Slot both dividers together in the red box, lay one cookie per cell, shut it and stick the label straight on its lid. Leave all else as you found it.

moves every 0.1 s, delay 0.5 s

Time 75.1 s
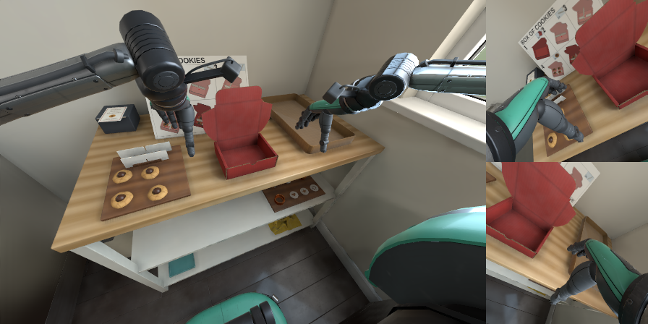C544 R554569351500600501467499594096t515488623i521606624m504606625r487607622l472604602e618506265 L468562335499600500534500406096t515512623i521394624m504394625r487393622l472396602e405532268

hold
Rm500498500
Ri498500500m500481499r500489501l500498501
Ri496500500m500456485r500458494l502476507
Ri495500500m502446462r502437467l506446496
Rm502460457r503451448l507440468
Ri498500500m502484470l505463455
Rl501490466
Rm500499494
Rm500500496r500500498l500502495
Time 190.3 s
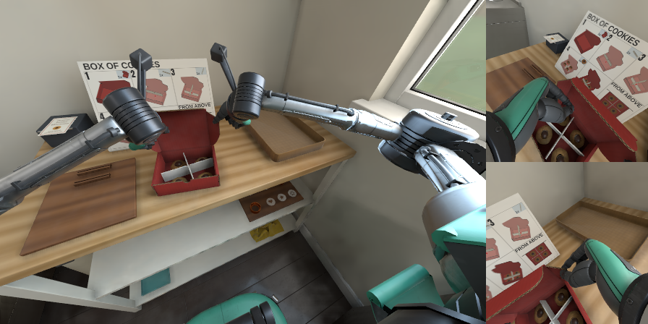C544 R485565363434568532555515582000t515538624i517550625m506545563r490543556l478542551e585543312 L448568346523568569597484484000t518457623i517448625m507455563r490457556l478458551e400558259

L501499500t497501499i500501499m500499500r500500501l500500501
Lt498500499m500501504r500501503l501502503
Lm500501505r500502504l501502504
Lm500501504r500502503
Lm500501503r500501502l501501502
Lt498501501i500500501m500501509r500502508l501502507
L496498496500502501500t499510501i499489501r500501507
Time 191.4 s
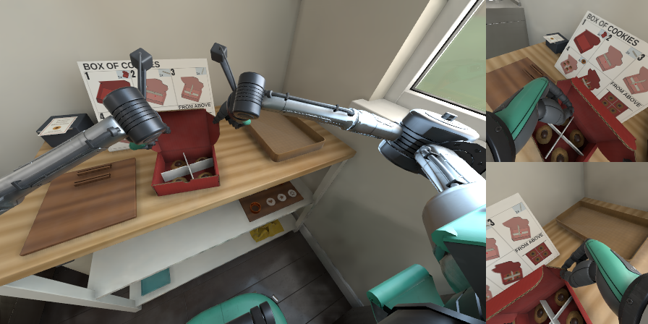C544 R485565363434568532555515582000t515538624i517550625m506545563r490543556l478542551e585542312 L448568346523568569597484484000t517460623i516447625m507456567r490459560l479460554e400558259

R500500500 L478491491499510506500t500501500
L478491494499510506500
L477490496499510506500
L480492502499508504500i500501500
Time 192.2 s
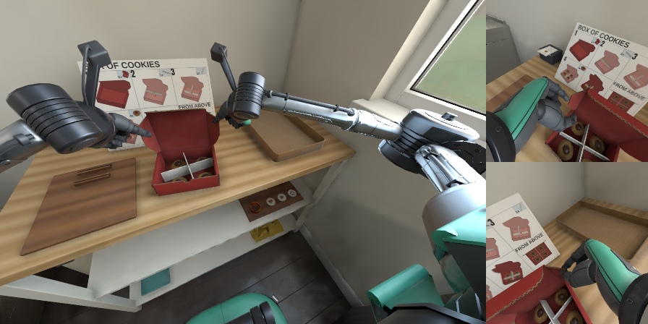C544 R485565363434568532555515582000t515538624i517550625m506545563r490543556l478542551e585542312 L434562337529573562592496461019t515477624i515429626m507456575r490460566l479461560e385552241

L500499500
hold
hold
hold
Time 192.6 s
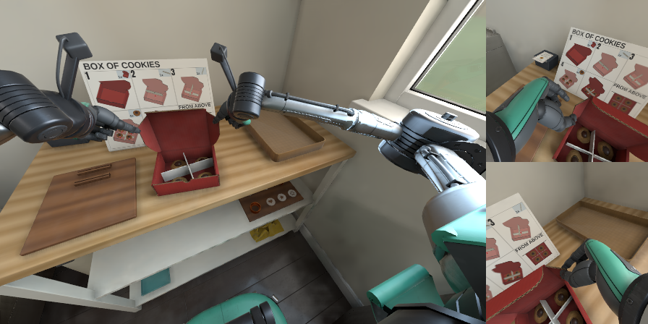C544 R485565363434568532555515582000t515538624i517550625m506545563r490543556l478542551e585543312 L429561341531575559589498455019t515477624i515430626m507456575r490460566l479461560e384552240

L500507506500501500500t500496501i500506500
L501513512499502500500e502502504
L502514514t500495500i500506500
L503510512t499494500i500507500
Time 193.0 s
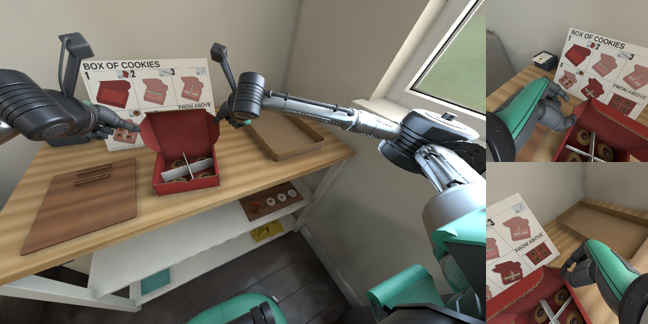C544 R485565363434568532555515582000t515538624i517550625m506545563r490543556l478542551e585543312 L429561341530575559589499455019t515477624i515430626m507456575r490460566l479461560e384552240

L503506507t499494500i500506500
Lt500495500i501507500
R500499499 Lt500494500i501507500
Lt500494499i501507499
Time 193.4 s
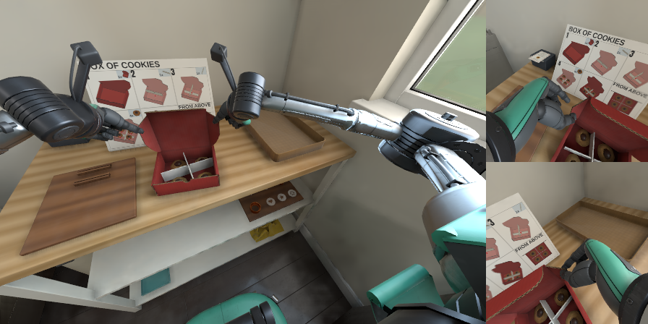C544 R485565363434568532555515582000t515538624i517550625m506545563r490543556l478542551e585542312 L429565345531576558588499453012t516473625i515435626m507456575r490460566l479461560e385552242

Lt500494500i501506499
Lt500495500
Lt501496498i501506498m500500499l500500499
Lt501488495i502514494m500500497r500500498l500500498
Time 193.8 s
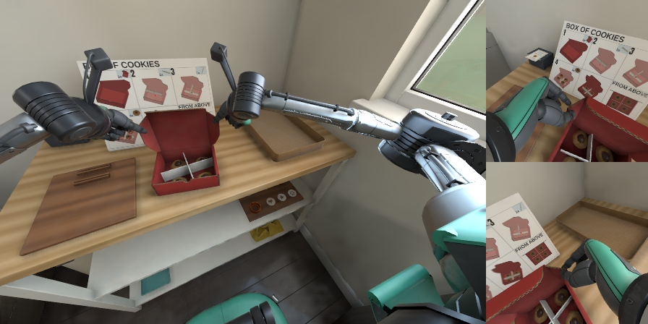C544 R485565363434568532555515582000t515538624i517550625m506545563r490543556l478542551e585542312 L430567347531576558588499453001t515466625i516443626m507456575r490460566l479461560e386553244

Lt502480491i504522489r500500497l501500497
Lt502478491i504522490m500500497r500500497
Lm500500497r500500497l501500497
Lm500500497r500500497
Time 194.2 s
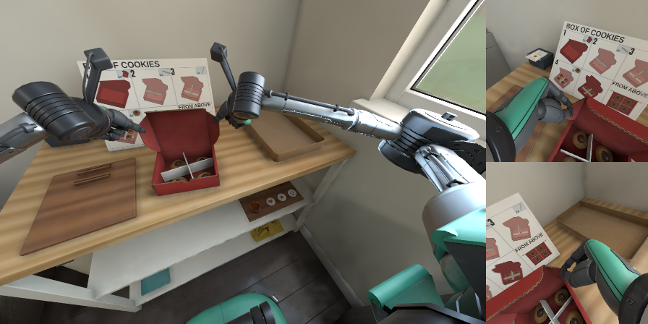C544 R485565363434568532555515582000t515538624i517550625m506545563r490543556l478542551e585542312 L430567347531575558589499454000t515462625i517447626m507456574r490460566l479461560e386553243

Li504522489m500500497r500500497l500500498
R501499500500499500500 L502500499m500500497r500500497l500500498
R502499501 L504500498500499500500
R503499503500497500500 L506500496500497500500i504521490m500500497r500499497l500499498
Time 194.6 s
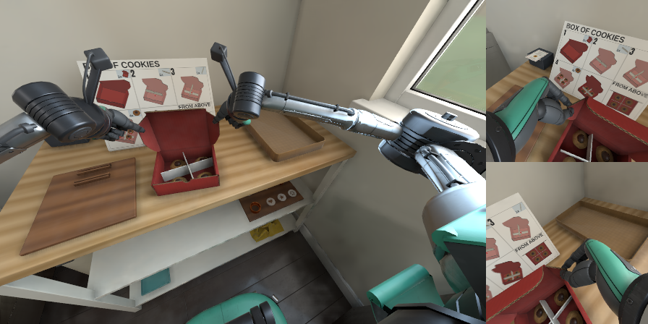C544 R485565363434568532555515582000t515538624i517550625m506545563r490543556l478542551e585542312 L430567347531576558589499454000t515461624i517449625m507456570r490460562l480461556e386553243

R504500504500496500500 L507499496500496500500
R505500504500496500500 L509500495500496500500
R506499504500495501500 L510500495500496500500m500499498r499499499l500499499
R506499505500495501500 L510500494500495500500
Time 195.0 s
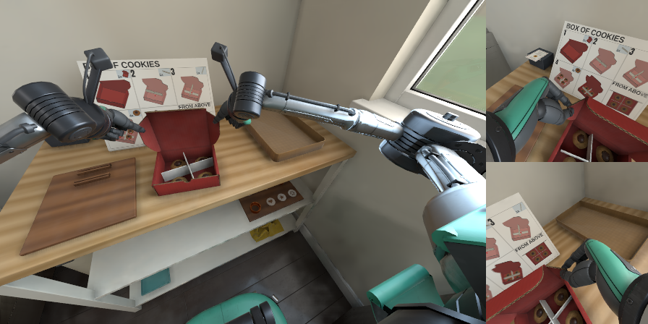C544 R486565363434568531555515582000t515538624i517550625m506545563r490543556l478542551e586542311 L431567347531575558589499454000t515462624i517450625m507456567r490460559l479461554e387553244

R506500505500495500500 L510499494500495500500
R506500505500495500500 L510500495500495500500r500499499l500499499
R505499504500495500500 L510500496500495500500
R505499503500496500500 L509500496500496500500
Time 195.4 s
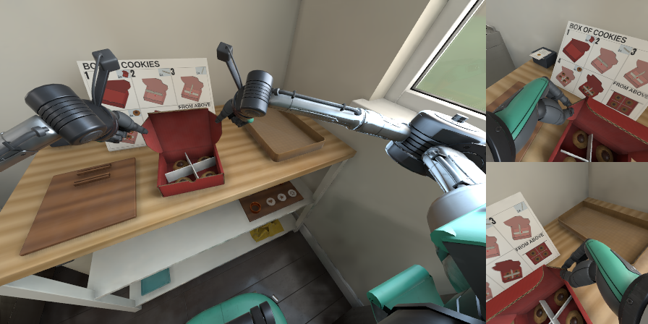C544 R487565365432568527549515586000t515538624i517550625m506545563r490543556l478542551e589542309 L434567345527575560592499460000t515462624i517449625m507456564r490459557l479460552e388554246

R504499503500496500500 L508500496500497500500
R503499502500497500500 L506500497500497500500
R502499501500498500500 L504500498
L502500499499499500500
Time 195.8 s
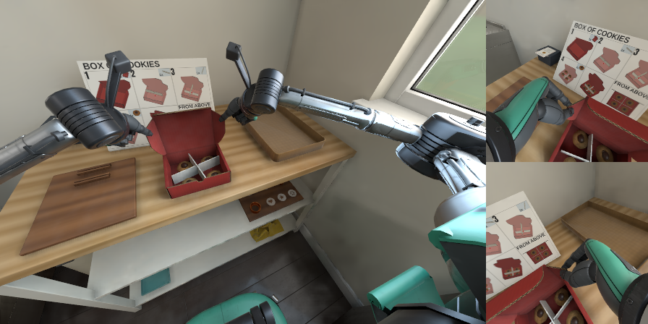C544 R490565367430568522543515589000t515538624i517550625m506545563r490543556l478542551e593542307 L438567343523575562594499467000t515462624i517449625m507455563r490458556l478459551e391555250

L501500499
L501499499500500500500
hold
L500500500
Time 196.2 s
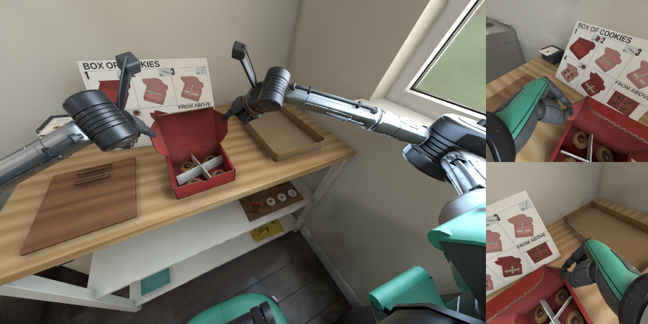C544 R491565368430568519539515591000t515538624i517550625m506545563r490543556l478542551e594542306 L440567342520575563596499471000t515462624i517449625m507455563r490458556l478458551e393555252

hold
hold
hold
Rt503510497i502489496
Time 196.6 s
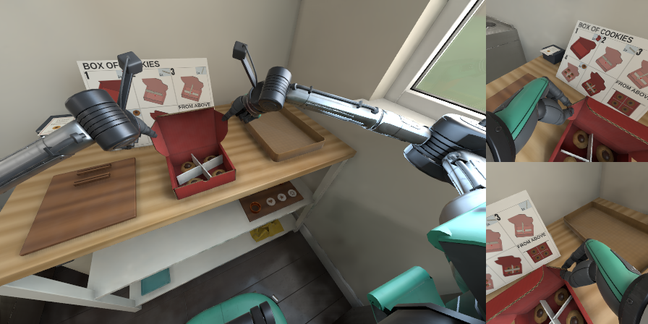C544 R491565368429568518539515591000t515538624i517550625m506545563r490543556l478542551e594542306 L440567341520575563596499471000t515462624i517449625m507455563r490458556l478458551e393555252

Rt500499500i500499500
Ri500501500
Rt500499500
Rt501499500i500502500
Rt501498499i499505500
Rt501492499i498516500m500499504r500498504l500499503
Rt500488500i497522500m500500506
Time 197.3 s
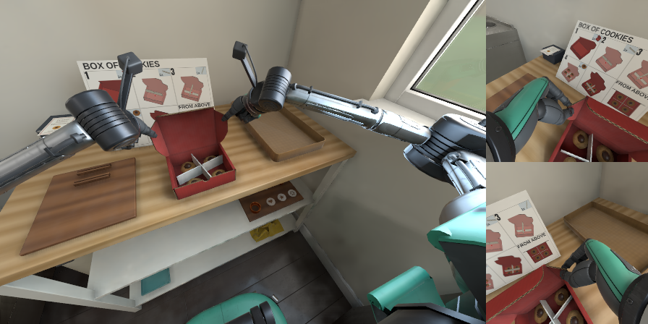C544 R491565368429568518539515591000t515536624i517551625m506545563r490543556l478542551e594542306 L440567341520575563596499471000t515462624i517449625m507455563r490458556l478458551e393556252

Rt500492500i498519499m500499504r500498507l501498506
Rt500499501i500505500m500498505r500500504l500499503
Rm500499505r500500504l500500503
Ri500496500m500500505l500500502
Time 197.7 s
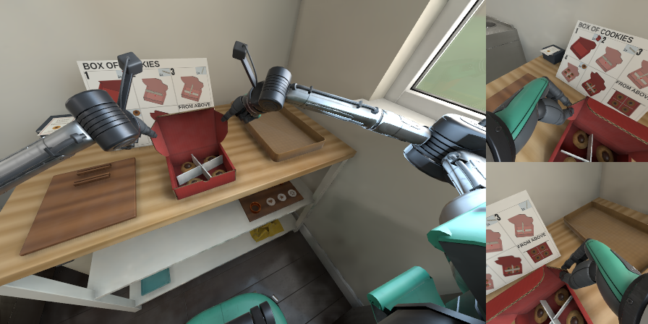C544 R491565368429568518539515591002t515532624i516554626m506545564r490543557l478542551e594542306 L440567341520575563596499471000t515462624i517449625m507455563r490458556l478458551e393556252

Rm500500502r500500502
Rm500501502r500500502
Rl501500501
Ri500499500r500499501
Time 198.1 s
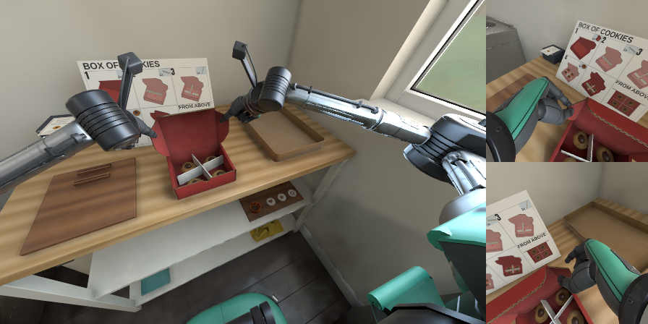C544 R491565368429568518539515591015t515526624i515569626m506543571r490541563l478540556e594542306 L440567342520575563596499471000t515462624i517449625m507455563r490458556l478458551e393556252

R504496499
R511490496l500499501
R515487492501497498500
R514491488503491493500
R508497485505486489500
R501504485506483486500
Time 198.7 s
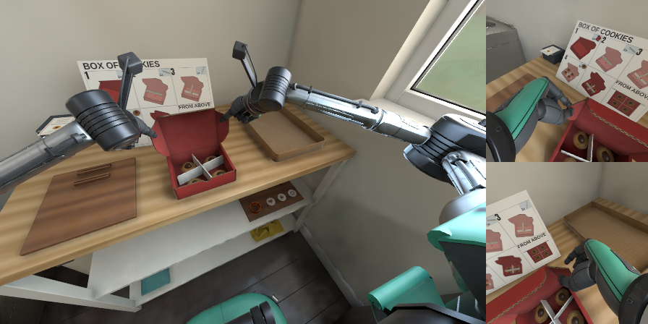C544 R491565368429568518539515591014t515526625i515567626m506544574r490540566l479540559e595542306 L440567342520575563596499471000t515462624i517449625m507455563r490458556l478458551e393556252

R497508484506481484500
R496509484507480483500e501495500
R495510485507480483500e498495502
R494512487507481484500e497498503
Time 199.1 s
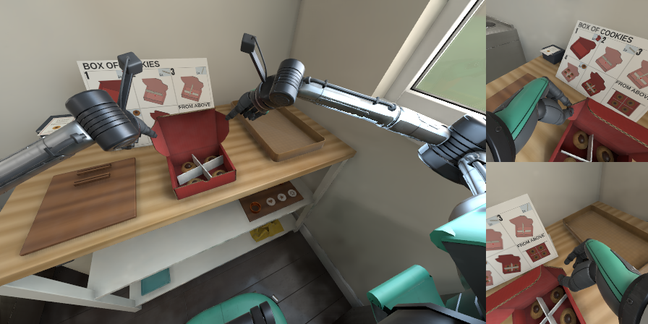C544 R497561364433572515532510594014t515526625i515567626m506544574r490540566l479539560e600539302 L440567342520575563596499471000t515462624i517449625m507455563r490458556l478458551e393556252

R491515489506482485500
R487518492506483486500
R484521495506483486500
R482524497506483486500
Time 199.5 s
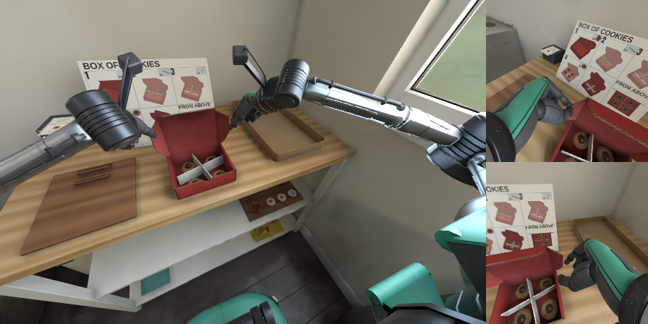C544 R496565357449586506506496600014t515526625i515567626m506544574r490540566l479539560e600538302 L440567341520575563596499471000t515461624i517449625m507455563r490458556l478458551e393555252

R481525499506484486500
R480525499506484487500 Lt504479491r500499500
R482523499505485488500
R485519499505488490500
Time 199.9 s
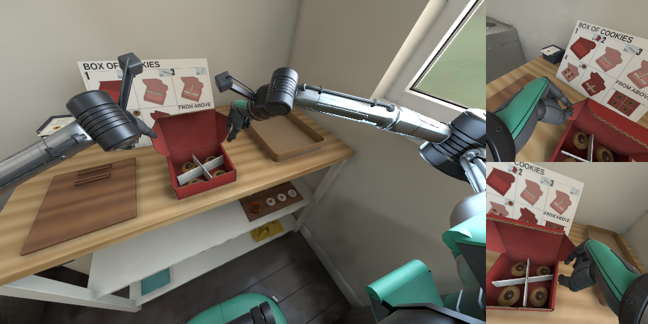C544 R492572353468595503478489597014t515526625i515567626m506544574r490540566l479539560e595539306 L440567342520575563596499471000t515461624i517449625m507455563r490458556l478458551e393556252

R490513499504492493500e488499506
R495506499502496497500
R499501500
hold
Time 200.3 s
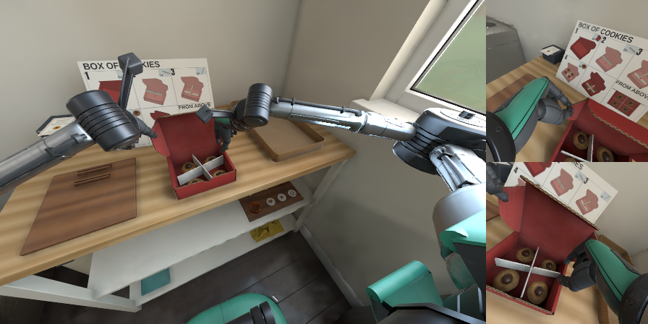C544 R485583353486599506453489588014t515526625i515567626m506544574r490540566l479539560e586541311 L440567342520575563596499471000t515461624i517449625m507455563r490457556l478458551e393556252

hold
hold
R500509500t500504500i500496500
R501519501500501500500t500506500i501494500
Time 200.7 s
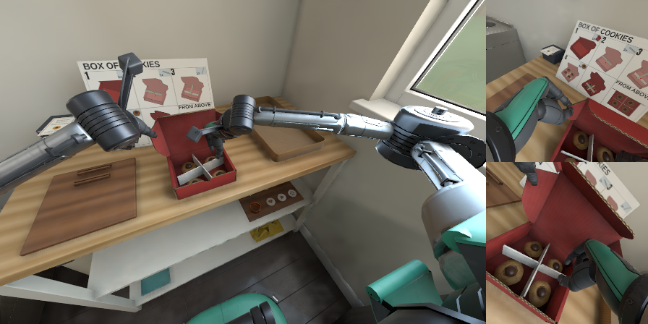C544 R482588353494599509444490582014t515526625i515567626m506544574r490540566l479539560e583541313 L440567342520575563596499471000t515461624i517449625m507455563r490457556l478458551e393556252

R500522501i501494500
R499517501t500505500i501494500
R499509500t500505500i500494500
Rt499505500i500494500
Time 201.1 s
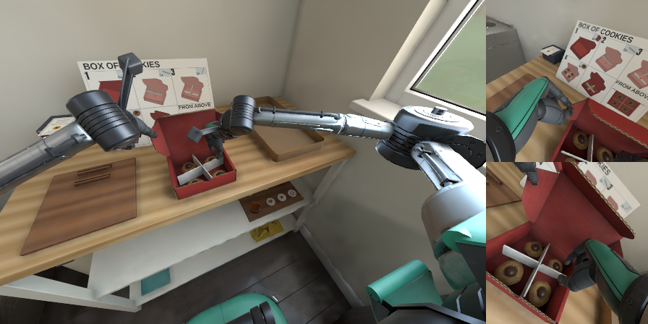C544 R482589353494599509444489582013t515527625i515566626m506544574r490540566l479539560e583542313 L440567342520575563596499471000t515461624i517449625m507455563r490457556l478458551e393556252

Rt500505500i501494500
Rt500505500i501494500
Rt500506500
Rt500503498i500495498
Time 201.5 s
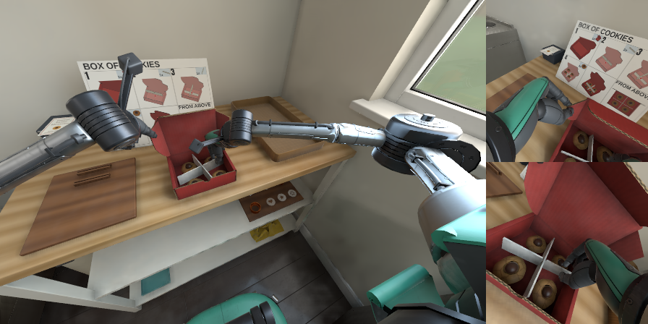C544 R482596353494599509444490582002t515534625i516558626m506544574r490540566l479539560e582545313 L440567342520575563596499471000t515461624i517449625m507455563r490457556l478458551e393556252

Rt501508496i501492497m500500497r500500498l500501498
Rt501509496r500500497l501500497
Rt501509497i501496498m500500497r500500497l501500497
Rm500500497r500500497l501500498
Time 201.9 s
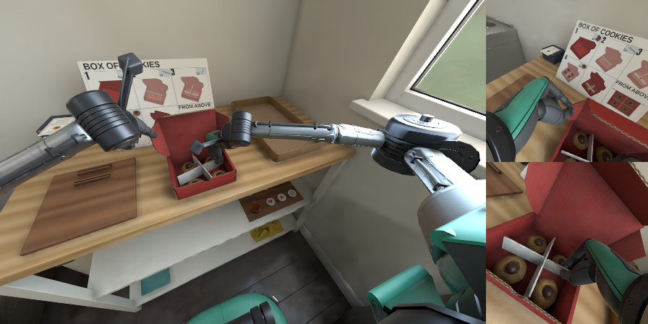C544 R481596353494599509444490582000t515538625i517553626m506544574r490540566l479539560e582545313 L440567342520575563596499471000t515461624i517449625m507455563r490457556l478458551e393556252

Rm500500497r500500497l500500498
R498500501
R497500501500499500500m500500497r500500497l500500498
R497499501
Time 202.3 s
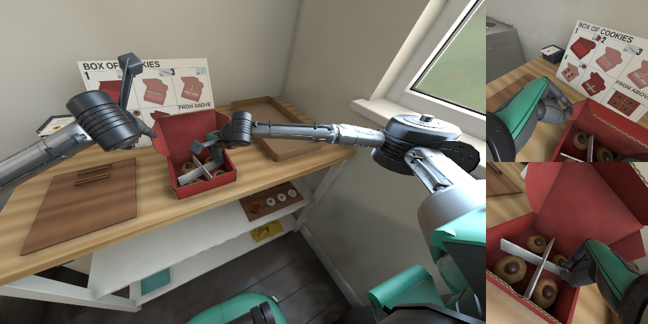C544 R481596353494599509444490582000t515537625i517550625m506544571r490540563l479539557e582545313 L440567342520575563596499471000t515461624i517449625m507455563r490457556l478458551e393556252

Rt501510497m500500497r500501498l500501498
hold
hold
Ri500497499r499501499l500501499
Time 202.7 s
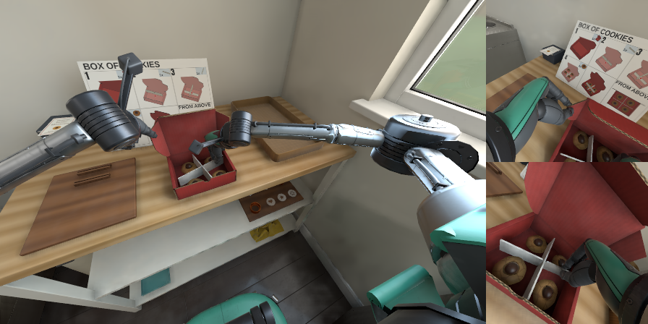C544 R481596353494599509444490582000t515537625i517550625m506544568r490540560l479539555e582545313 L440567342520575563596499471000t515461624i517449625m507455563r490457556l478458551e393556252

hold
hold
R500500499500503500500
R500500499500505500500
R500500500500504500500
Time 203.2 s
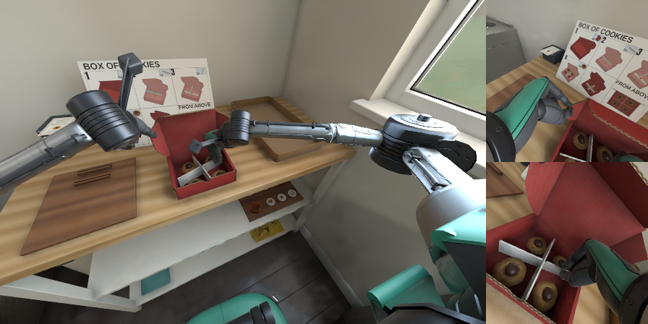C544 R480596354494599509444490582000t515537625i517550625m506544565r490541558l479540553e581545313 L440567342520575563596499471000t515461624i517449625m507455563r490457556l478458551e393556252

hold
hold
R500499499
hold
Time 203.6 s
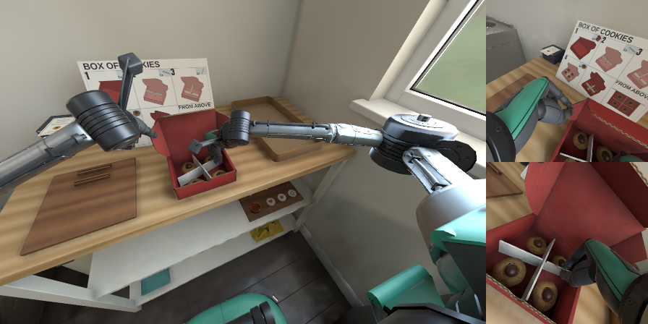C544 R480596353494599509446490584000t515537625i517550625m506544565r490541558l478541552e581545313 L440567342520575563596499471000t515461624i517449625m507455563r490457556l478458551e393556252

hold
hold
Rt501505499i500498500
Rt500499500i500501500
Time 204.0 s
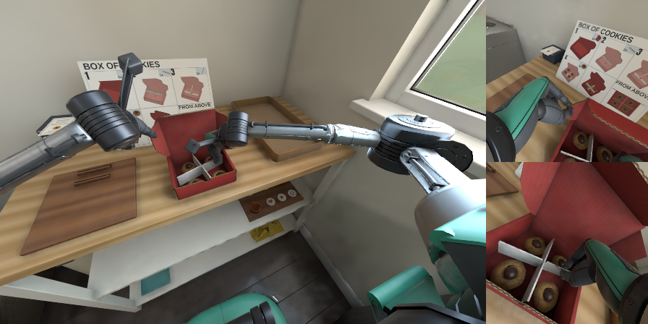C544 R481596354495599509448490585000t515537625i517550625m506544565r490541558l478541552e580545313 L440567342520575563596499471000t515461624i517449625m507455563r490457556l478458551e393556252

hold
Rt500498500i500501500
Rt500498500
Rt500497500i499502501
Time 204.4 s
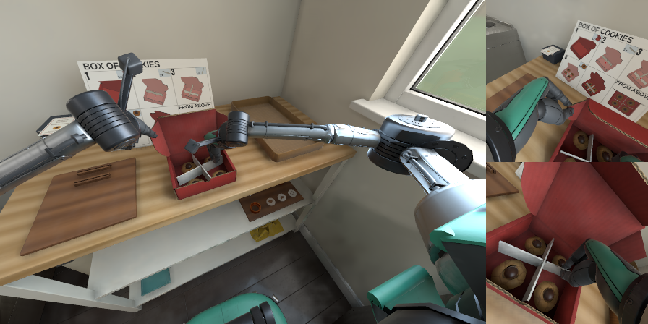C544 R481596353495599509448490585000t515537625i517551625m506544565r490541558l478541552e580545313 L440567342520575563596499471000t515461624i517449625m507455563r490457556l478458551e393556252

Rt500492500i498510500m500499503r500500502l500499502
Rt501494500i499509500m500500506r500500504l500499504
Rt500498500i499507499m500500503r500499503l500499503
Rt501502500m500500502r500500502
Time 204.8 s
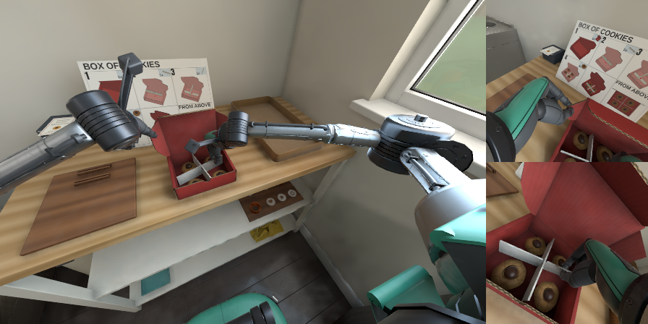C544 R481596353495599509448490585000t515535625i517553626m506544565r490541558l478541552e580545313 L440567342520575563596499471000t515461624i517449625m507455563r490457556l478458551e393556252

Rt500503500i500501500m500500502r500500502l501500502
Rl500500503
R500497500m500500502r500500502l500500502
R500491500m500500502r500500502l500500502
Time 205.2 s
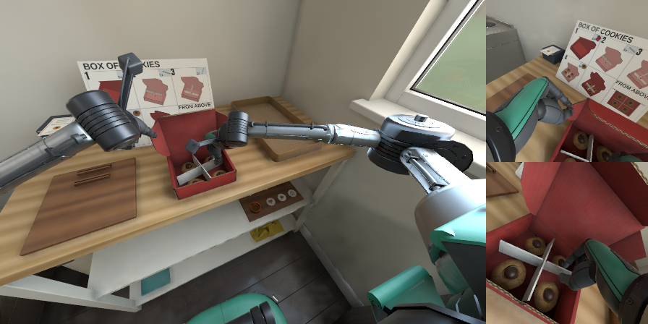C544 R481596353495599509448490585008t515529625i515561626m506544570r490541560l478540555e580545313 L440567342520575563596499471000t515461624i517449625m507455563r490457556l478458551e393556252

R500485500m500500502r500500502l501500501
R500481500m500500502r500500502
R500484500l501499501
R500491500r500499501
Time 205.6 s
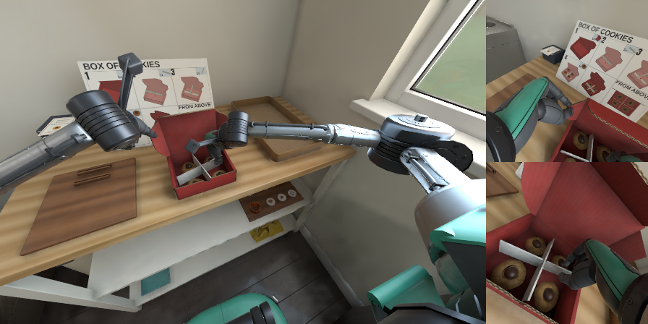C544 R481596353495599509448490585007t515532625i515563626m506544572r490541563l478540558e580545313 L440567342520575563596499471000t515461624i517449625m507455563r490457556l478458551e393556252

hold
hold
hold
hold
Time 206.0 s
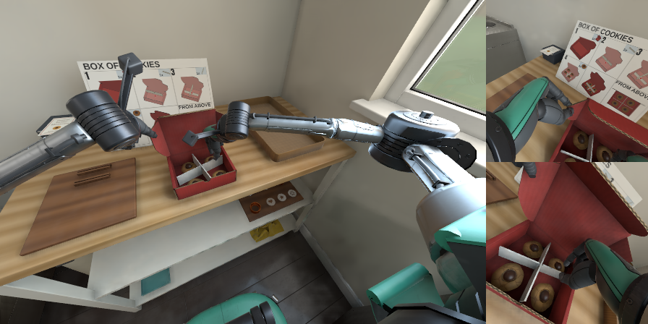C544 R480589353495599509448490585006t515532625i515563626m507544574r490541565l479539559e581543314 L440567342520575563596499471000t515461624i517449625m507455563r490457556l478458551e393556252

R509490499499504504500t500495500i500504500e511494496
R518479499497508509500t500492500i500507500
R526469499496511514500
R530466498494513516500
R530466501494514517500
R527469504494514518500
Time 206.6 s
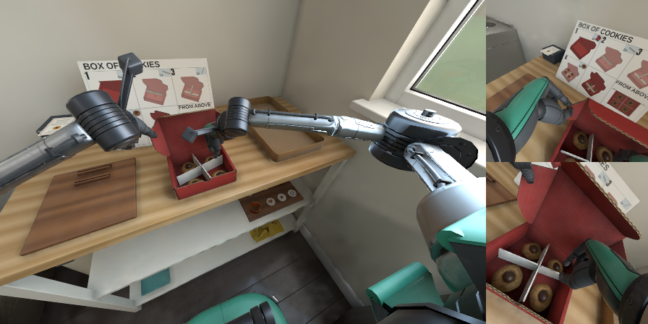C544 R481589353494599509448490585007t515532625i515563626m507544574r490540566l479539560e582542313 L440567342520575563596499471000t515461624i517449625m507455563r490457556l478458551e393556252

R522474509494514518500
R518480514493514517500
R515485517493514517500
R512487518494514517500
